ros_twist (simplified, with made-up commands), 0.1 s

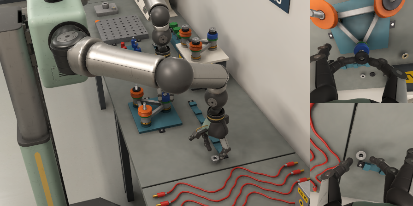R 503 -321 46, 1 0 -100, -39 92 0, 41, tips 0 -31 145, 23 103 129, 0 29 146, -23 102 129. L 423 31 120, 1 -2 -100, 25 97 -2, 29, tips 0 25 129, 23 -79 145, 0 -21 131, -23 -78 144. Base. Camera 45 -1434 1067, 18 81 -56, 96 -26 -6

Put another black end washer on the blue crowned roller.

right_twist: {linear: {x: 0.000, y: 0.000, z: 0.000}, angular: {x: 0.00, y: 0.00, z: 0.00}}
right_gripper: {position: 0.042}
right_thumb: {thumb_x: 0.000, thumb_y: 0.000, thumb_z: 0.000}
right_index: {index_x: 0.000, index_y: 0.000, index_z: 0.000}
right_middle: {middle_x: 0.000, middle_y: 0.000, middle_z: 0.000}
right_ring: {ring_x: 0.000, ring_y: 0.000, ring_z: 0.000}
left_twist: {linear: {x: 0.002, y: 0.000, z: -0.041}, angular: {x: 0.00, y: 0.00, z: 0.00}}
left_gripper: {position: 0.014}
left_thumb: {thumb_x: 0.000, thumb_y: 0.000, thumb_z: 0.000}
left_index: {index_x: 0.000, index_y: 0.000, index_z: 0.000}
left_middle: {middle_x: 0.000, middle_y: 0.000, middle_z: 0.000}
left_ring: {ring_x: 0.000, ring_y: 0.000, ring_z: 0.000}
cmd_vel: {linear: {x: 0.000, y: 0.000}, angular: {z: 0.00}}
